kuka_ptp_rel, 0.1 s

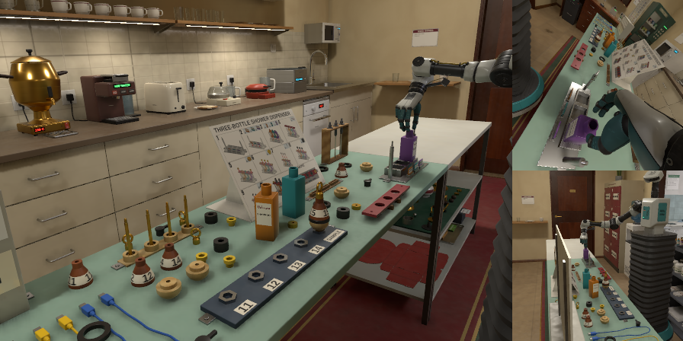R joints 23 51 65 83 -92 -79, 414 -503 164, -3 4 -100, 46 89 2, 42, tips 15 18 124, 24 76 125, 6 75 125, -10 40 65, -21 40 58. Torso joints 459. Base. Camera 346 1097 459, 41 -87 -29, -91 -41 -3

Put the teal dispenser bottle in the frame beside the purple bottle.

PTP_REL {A1 0.15, A2 -0.15, A3 3.08, A4 -0.48, A5 -0.54, A6 2.57}
